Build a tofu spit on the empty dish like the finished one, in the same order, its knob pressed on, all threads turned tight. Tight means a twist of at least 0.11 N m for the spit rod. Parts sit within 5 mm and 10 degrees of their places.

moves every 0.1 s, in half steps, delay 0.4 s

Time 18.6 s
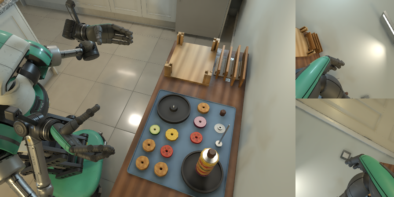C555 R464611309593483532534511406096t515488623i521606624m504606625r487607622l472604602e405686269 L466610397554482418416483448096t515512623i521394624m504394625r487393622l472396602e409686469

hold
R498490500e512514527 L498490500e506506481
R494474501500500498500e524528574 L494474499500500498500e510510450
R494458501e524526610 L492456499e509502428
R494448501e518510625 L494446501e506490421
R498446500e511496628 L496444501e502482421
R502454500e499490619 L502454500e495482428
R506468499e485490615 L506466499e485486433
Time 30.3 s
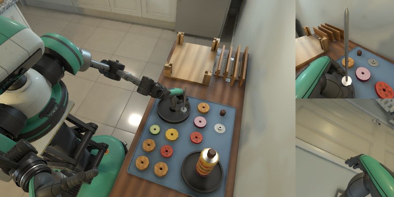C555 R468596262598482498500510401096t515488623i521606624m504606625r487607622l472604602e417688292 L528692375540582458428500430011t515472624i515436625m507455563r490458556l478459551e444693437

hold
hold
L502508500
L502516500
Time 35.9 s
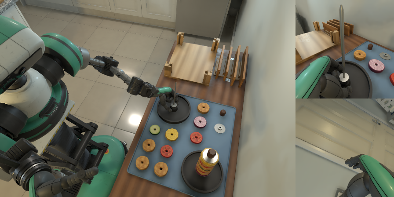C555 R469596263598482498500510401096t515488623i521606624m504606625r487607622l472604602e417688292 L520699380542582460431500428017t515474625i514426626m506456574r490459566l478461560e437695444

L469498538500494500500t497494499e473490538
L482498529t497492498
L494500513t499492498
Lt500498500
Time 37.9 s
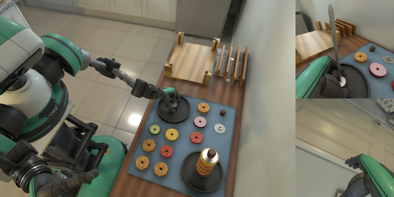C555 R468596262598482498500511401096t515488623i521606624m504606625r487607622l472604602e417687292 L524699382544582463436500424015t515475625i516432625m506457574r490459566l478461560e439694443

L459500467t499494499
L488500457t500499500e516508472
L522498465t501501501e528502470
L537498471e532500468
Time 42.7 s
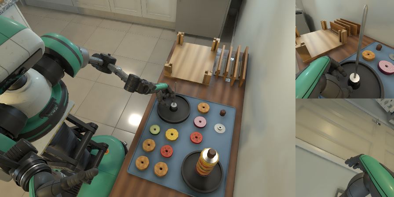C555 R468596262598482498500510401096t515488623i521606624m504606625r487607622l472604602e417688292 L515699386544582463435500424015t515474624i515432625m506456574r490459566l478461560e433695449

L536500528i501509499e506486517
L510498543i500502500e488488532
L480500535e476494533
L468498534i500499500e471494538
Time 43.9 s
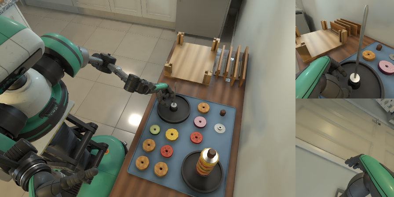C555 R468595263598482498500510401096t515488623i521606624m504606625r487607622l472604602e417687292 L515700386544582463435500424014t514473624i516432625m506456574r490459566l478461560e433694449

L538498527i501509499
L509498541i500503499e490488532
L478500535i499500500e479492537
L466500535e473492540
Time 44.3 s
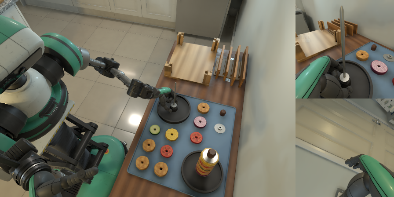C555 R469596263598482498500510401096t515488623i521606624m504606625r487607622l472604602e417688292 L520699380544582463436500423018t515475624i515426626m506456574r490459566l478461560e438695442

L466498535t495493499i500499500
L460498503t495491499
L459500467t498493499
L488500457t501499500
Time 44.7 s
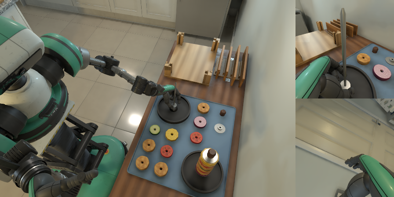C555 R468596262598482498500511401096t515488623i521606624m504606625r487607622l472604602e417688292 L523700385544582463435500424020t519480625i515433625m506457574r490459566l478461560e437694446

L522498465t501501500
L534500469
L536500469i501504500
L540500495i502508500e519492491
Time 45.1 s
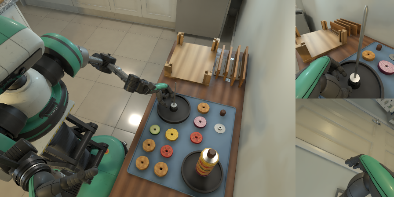C555 R468595263598482498500510401096t515488623i521606624m504606625r487607622l472604602e417688292 L515699386544582463435500424014t514473624i515432625m506456574r490459566l478461560e433694449

L536498528i501509499e506486517
L509498541i500503499e490488532
L478500535i499500500e476494533
L468500534e471494538
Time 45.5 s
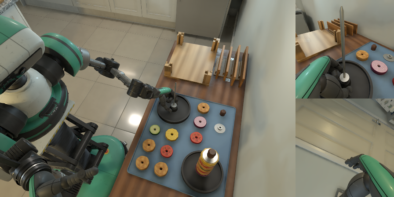C555 R469596263598482498500510401096t515488623i521606624m504606625r487607622l472604602e417687292 L520699380544582463436500423018t514474624i514426626m506456574r490459566l478461560e438696442

L466498535
L460498505t497491499
L459498467
L488500455t500499500
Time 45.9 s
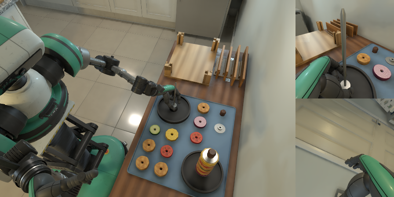C555 R468596262598482498500511401096t515488623i521606624m504606625r487607622l472604602e417687292 L523700385543582463435500424020t518480625i515433625m506456574r490459566l478461560e437694446

L522500465t501501500
L534500469
L538498469i501503500
L543500490i502508499e521492489
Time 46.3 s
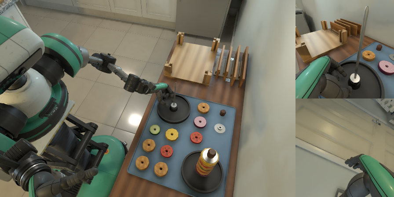C555 R468595263598482498500510401096t515488623i521606624m504606625r487607622l472604602e417688292 L515699386544582463435500424014t514473624i515432625m506456574r490459566l478461560e433694449

L539500523i502509499e506484517
L509498541i500503499
L479500537i499500500
L466500535i499499500
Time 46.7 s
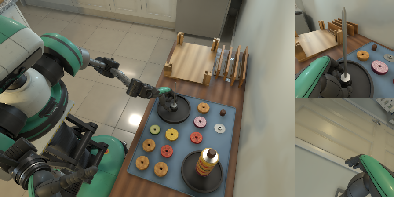C555 R468595263598482498500510401096t515488623i521606624m504606625r487607622l472604602e417687292 L520699381544582463436500423018t515474624i514425626m506456574r490459566l478461560e438696442

L469498538t495495499
L482498529t494491499
L494500513t497493499
Lt500499500
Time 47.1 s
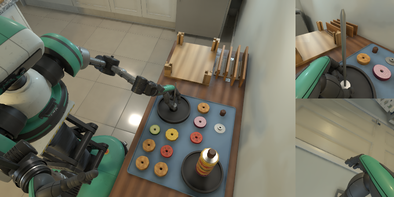C555 R468596262598482498500511401096t515488623i521606624m504606625r487607622l472604602e417687292 L523699385544582463435500424019t520479625i515433625m506457574r490459566l478461560e437693446

hold
hold
Lt501501500
L488500487
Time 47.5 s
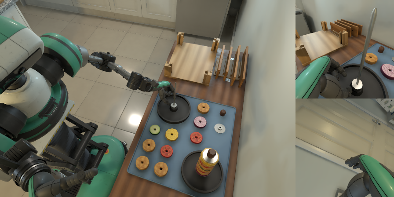C555 R468596263598482498500510401096t515488623i521606624m504606625r487607622l472604602e417688292 L518699391544582463435500424014t513474624i515432625m506456574r490459566l478461560e433693452

L469500462
L473500451e514512472
L505498461
L531500472
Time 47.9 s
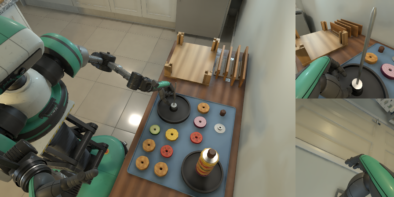C555 R468596262598482498500510401096t515488623i521606624m504606625r487607622l472604602e417687292 L519699390544582463435500424015t514474624i515432625m506456574r490459566l478461560e433693452

L540498465
L543500476i501505500
L543500508i502509499
L525498537
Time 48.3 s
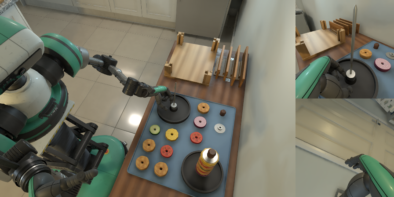C555 R468596262598482498500511401096t515488623i521606624m504606625r487607622l472604602e417688292 L515700383544582464436500423016t515475624i514431625m506456574r490459566l478461560e435695447

L495496539i500501500
L472500534e475492538
L467500539e471488544
L465498523t495493499e476494531
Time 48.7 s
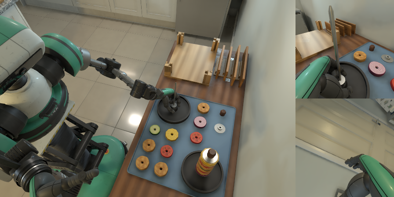C555 R469596262598483498500511401096t515488623i521606624m504606625r487607622l472604602e417688292 L523700380543582463436500423015t515475624i515431626m506457572r490459566l478461560e439695442

L458498485t497491499e490506499
L470500458t500497500e507512475
L505498461t501500500
L532500470
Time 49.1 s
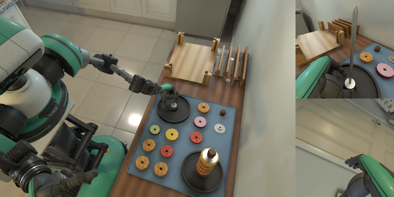C555 R468596262598482498500511401096t515488623i521606624m504606625r487607622l472604602e417688292 L520700387544582463435500424022t517481625i515432626m506457574r490459566l478461560e435693450

L538500465
L541500476t500501500
L542500511i502509499
L525498537
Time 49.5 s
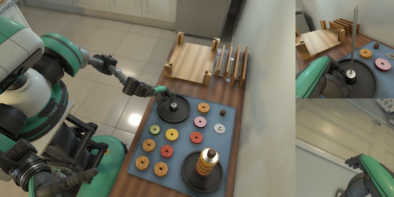C555 R468596262598482498500510401096t515488623i521606624m504606625r487607622l472604602e417687292 L515699383544582464436500423015t515473624i514431626m506457574r490459566l478461560e435694447

L495498539i500501500
L472500534i499499500e477492539
L467500539t497497499
L474498536t495493499
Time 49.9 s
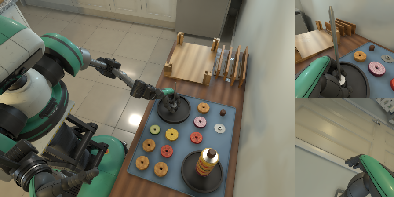C555 R469596262598483498500511401096t515488623i521606624m504606625r487607622l472604602e417688292 L523700381543582463436500423015t515474624i515431626m506457573r490459566l478461560e439695442

Lt498491499
L497500504t500497500
L500500500t501500500
hold
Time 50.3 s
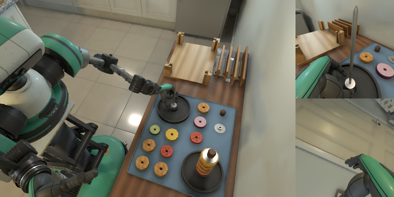C555 R468596262598482498500511401096t515488623i521606624m504606625r487607622l472604602e417688292 L520700387544582463435500424022t516481625i515432626m506456574r490459566l478461560e435693450

L502500486t500495500i500506500
L509500462t500495500
L510498456t500495500i500506500
L509498473t503501500i501506500
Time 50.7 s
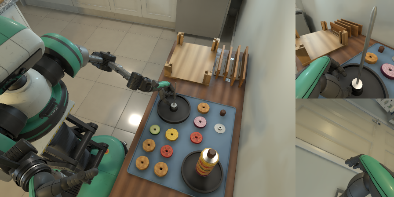C555 R468596262598482498500510401096t515488623i521606624m504606625r487607622l472604602e417688292 L519700390544582463435500424014t514474624i515432626m506456574r490459566l478461560e433692452

L505500489t505498500i501503499
Lt503490497i502512496m500500499r500500498l500500499
L500500498500508500500t502481494i503519493m500500497r500500497l501500497
L502498500500524500500t503477492i504523491r500500497
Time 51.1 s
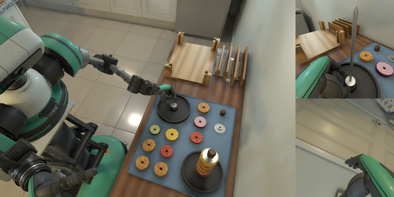C555 R468596263598482498500510401096t515488623i521606624m504606625r487607622l472604602e417688292 L519699385544582463435500424009t511471624i515436626m506456574r490459566l478461560e436694447

L502498502500536500500t502478493m500500497r500500497l501499497e484474548
L502498502498540498500m500500497r500500497
L504498499498542498500m500500497r500500497l500500498
L504498499498542500500t500477493m500500497r500500497l500500498
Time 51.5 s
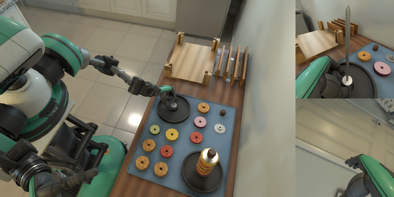C555 R468596262598482498500510401096t515488623i521606624m504606625r487607622l472604602e417688292 L520700384543582462434500425009t513471624i515436626m506456573r490459565l479461559e437694447

L504498499500542500500
L504498497500542500500t499477493m500500497r500499497l500499498
L502498498500542500500
L502498498498544500500t496477492m500500497r500499498l500499498
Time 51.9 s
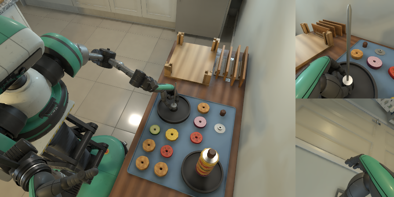C555 R468596263598482498500510401096t515488623i521606624m504606625r487607622l472604602e417687292 L520700384532582452417500445009t515471624i517437626m506456569r490459561l479460555e433689456

L501500496498544500500
L501500494498544500500
L501500492500542500500m500499499r500499499
L501500490500542500500
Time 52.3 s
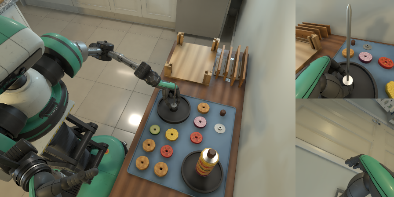C555 R468596263598482498500510401096t515488623i521606624m504606625r487607622l472604602e417688292 L521700384517582446404500471010t518472625i516437625m506456565r490459558l478459553e432682464

L500500488498544500500
L500500488498544500500
L501500494500544500500
L501500494500544500500
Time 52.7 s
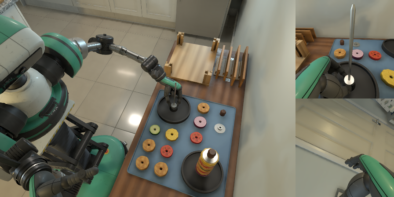C555 R469595263598482498500510401096t515488623i521606624m504606625r487607622l472604602e417688292 L521700385500582443400500500008t514470624i516437625m506456563r490458557l478458552e433675468

L499500494498534500500t497478492i503523492r499499499l500500499
L495500493498518502500
hold
hold
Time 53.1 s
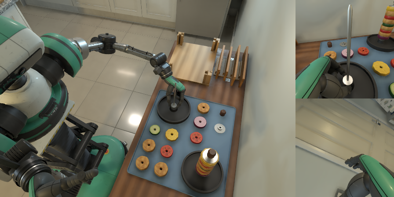C555 R468596262598482498500510401096t515488623i521606624m504606625r487607622l472604602e417688292 L521700384483582446404500529010t514471625i516437625m506455563r490458556l478458551e437674466

L496498497t502486496i502517494
L498496502t501496499i501506498
L504488516t500501500i500499500
L516476528502502500500t500502500i500499500
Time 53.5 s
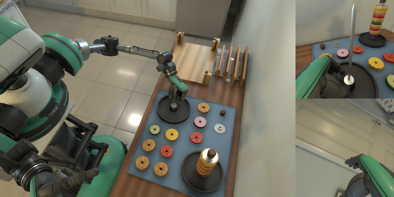C555 R469596263598482498500510401096t515488623i521606624m504606625r487607622l472604602e417687292 L522700384475582448410500543006t510468623i517437626m506455563r489457555l478458551e440675463

L542466515504504497500t500503500i500499500
L565466485505508495500t502507501i500494500m500501504r500501502l500500502
L576474450507510495500t503512501i499489500m500502507r500502506l500501503
L575484424511510494500t504516501i499485500m500502507r500501504l501502506
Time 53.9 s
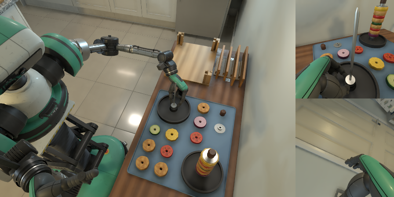C555 R468596262598482498500511401096t515488623i521606624m504606625r487607622l472604602e417688292 L523698386475582448410500543007t510468623i516436626m506455563r489457555l478458551e441675463

L569500408513512492500t503517500i499484500m500500506r500501507l501501504
L560510407515514490500t502514500i500487500m500499504
L546514423515512490500i500493500m500499503r500501504l500500502
L531512445511508492500
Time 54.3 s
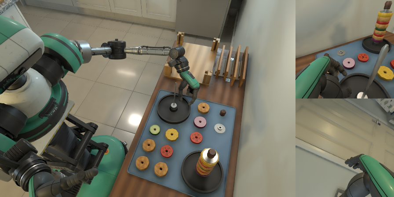C555 R468596262598482498500510401096t515488623i521606624m504606625r487607622l472604602e417687292 L536692382474584453413500549020t512478624i516428626m506457568r490459559l478459553e451674453

L514510472505504495500t500501500r500500501l500500502
Ll501500501
Ll501500501
hold
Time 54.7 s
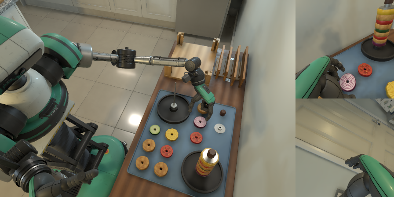C555 R468596262598482498500511401096t515488623i521606624m504606625r487607622l472604602e417687292 L548694365475590464418500557044t515494625i515413626m506456574r490460565l478460557e465670433

L500502500l500501501
L502522502
L505540505
L505548505l501500500
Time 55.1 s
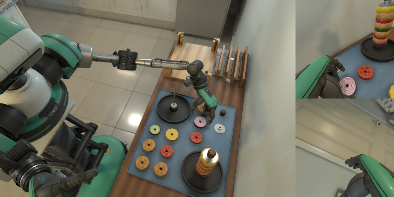C555 R468596262598482498500510401096t515488623i521606624m504606625r487607622l472604602e417687292 L549695363475591465418500558045t515494624i515413626m506456574r490459566l478460559e467669429

L503540504
L500524500
hold
hold
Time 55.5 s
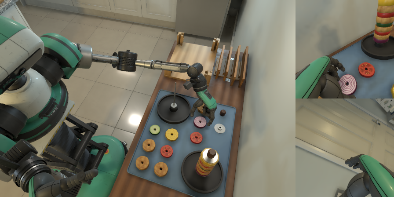C555 R468596262598482498500511401096t515488623i521606624m504606625r487607622l472604602e417688292 L549701363475591465418500558045t515494624i515413626m506456574r490460566l478461560e466671428

hold
L500500500
Lt500498500i499501500
Lt500496500i499503500
Lt500496500i500503500
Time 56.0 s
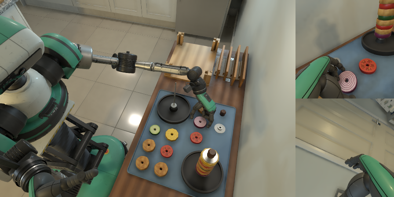C555 R468596262598482498500510401096t515488623i521606624m504606625r487607622l472604602e417687292 L550705364476591465418500557045t515494624i515413626m506456574r490460566l479461559e466672427

Lt500496500i500503500
Lt500496500i500503500
Li500504500
Lt500497500i500504500
Lt500497500i500504500
Lt500499500i500501500
Lt501495499i501505499m500500499r500500499l500500499
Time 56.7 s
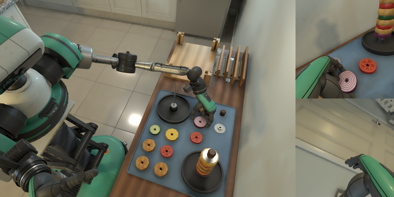C555 R468596262598482498500510401096t515488623i521606624m504606625r487607622l472604602e417688292 L550705363476591465418500557036t515488624i515417626m506456574r490460566l479461559e466672427

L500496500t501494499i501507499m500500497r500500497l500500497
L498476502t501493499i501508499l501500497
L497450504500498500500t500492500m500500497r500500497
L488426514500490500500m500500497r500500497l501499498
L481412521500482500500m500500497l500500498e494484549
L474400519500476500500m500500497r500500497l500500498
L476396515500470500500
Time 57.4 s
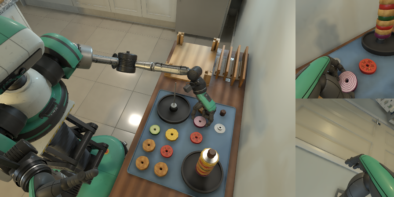C555 R468596262598482498500510401096t515488623i521606624m504606625r487607622l472604602e417688292 L550704363476591465418500557033t515487624i515420625m506456571r490460563l479461557e466672428

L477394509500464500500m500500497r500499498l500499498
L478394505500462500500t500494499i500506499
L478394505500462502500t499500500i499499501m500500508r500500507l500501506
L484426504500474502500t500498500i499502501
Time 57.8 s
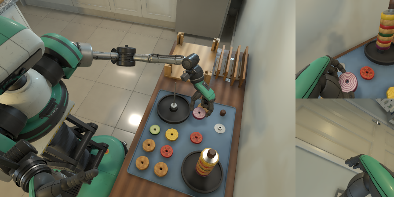C555 R468596262598482498500510401096t515488623i521606624m504606625r487607622l472604602e417688292 L546686367480591463412500548033t515486625i515420625m506456568r490460560l479461554e465669436

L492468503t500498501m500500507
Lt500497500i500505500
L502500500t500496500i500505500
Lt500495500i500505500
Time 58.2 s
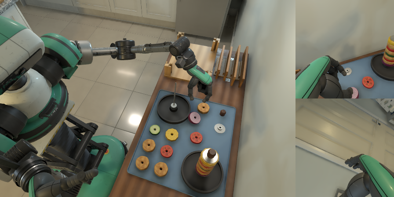C555 R468596262598482498500510401096t515488623i521606624m504606625r487607622l472604602e417688292 L542664368491591459403500522020t515478624i515429625m506457567r490460560l478460554e465663441

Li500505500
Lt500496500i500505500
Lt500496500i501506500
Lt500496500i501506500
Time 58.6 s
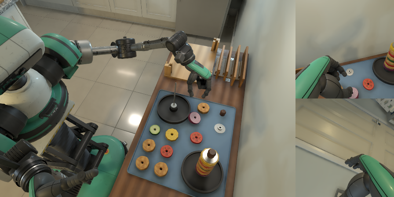C555 R468596262598482498500510401096t515488623i521606624m504606625r487607622l472604602e417688292 L541660369492591459402500518016t515475624i515432625m506457574r490460566l478461559e466661441

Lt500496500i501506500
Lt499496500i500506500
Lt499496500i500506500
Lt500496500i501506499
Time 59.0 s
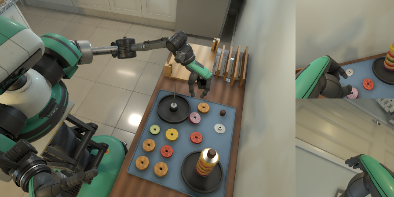C555 R468596262598482498500510401096t515488623i521606624m504606625r487607622l472604602e417688292 L541660369492591459402500518007t515470624i515438626m506457574r490460566l478461559e466661441

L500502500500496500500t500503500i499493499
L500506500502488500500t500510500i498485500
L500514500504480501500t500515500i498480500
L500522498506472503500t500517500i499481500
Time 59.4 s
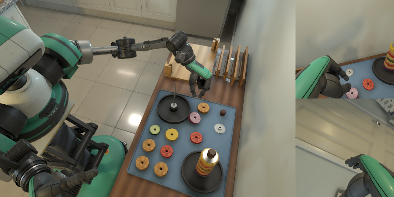C555 R468596262598482498500510401096t515488623i521606624m504606625r487607622l472604602e417688292 L541660369492591459402500518000t515465624i516445626m506457574r490460566l478461559e466661441

L499528496506464503500t500518500i500482500
L501530496508462503500t500516500i500484500
L501530496508462503500
L501528496508462501500i500496500
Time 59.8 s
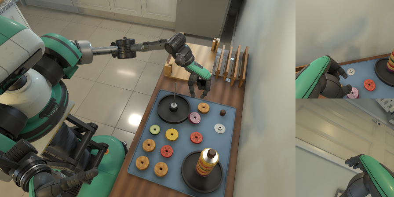C555 R468596262598482498500510401096t515488623i521606624m504606625r487607622l472604602e417688292 L542661369495591459401499510012t515473624i515434626m506456574r490460566l478461559e466662441

L501530496508462501500
L502530498508460503500
L501530496508460503500
L501528496508462503500
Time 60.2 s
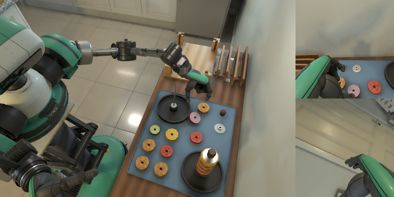C555 R468596262598482498500510401096t515488623i521606624m504606625r487607622l472604602e417688292 L542668368503593464401497484042t515492625i515413626m506456574r490460566l478461559e466663438

L503528496508462503500
L503530496508462503500
L501530496508462503500
L501530496508462503500
